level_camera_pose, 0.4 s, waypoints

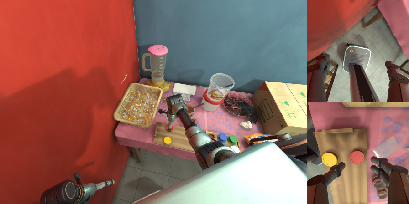R 110 794 442, 0 100 0, 22 0 97, 60, tips 0 -39 146, 12 38 147, -12 38 147. L -249 733 63, 15 98 12, 83 -19 52, 126, tips 0 75 145, 12 -74 147, -12 -74 147. Base. Camera 863, 0 79 62, 100 0 0
R528698361500600500522500597060t500500500i500500500m500500500 L438683266515598512583481552126t500500500i500500500m500500500 B500500500

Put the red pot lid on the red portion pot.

R527703360500600500522500597061
